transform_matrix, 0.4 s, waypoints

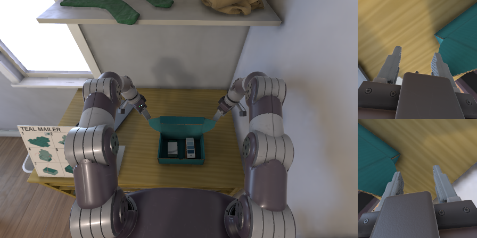R 573 -197 173, 0 24 -97, 71 -69 -17, 56. L 567 213 174, 0 -25 -97, -70 -69 18, 56. Base. Head 2 54. Camera 18 3 891, 59 2 -81, 4 -100 0
right matrix: 0.707 0.707 -0.003 0.573 0.687 -0.685 0.244 -0.197 0.170 -0.174 -0.970 0.173; gripper: 0.056
left matrix: 0.716 -0.698 0.002 0.567 -0.676 -0.694 -0.248 0.213 0.174 0.176 -0.969 0.174; gripper: 0.056
base: 0.000 0.000 0.000
head: 0.039 0.935

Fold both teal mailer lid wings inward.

right matrix: 0.705 0.709 0.004 0.573 0.685 -0.683 0.253 -0.199 0.183 -0.176 -0.967 0.175
left matrix: 0.716 -0.698 0.002 0.567 -0.676 -0.694 -0.248 0.212 0.174 0.176 -0.969 0.175
base: 0.000 0.000 0.001
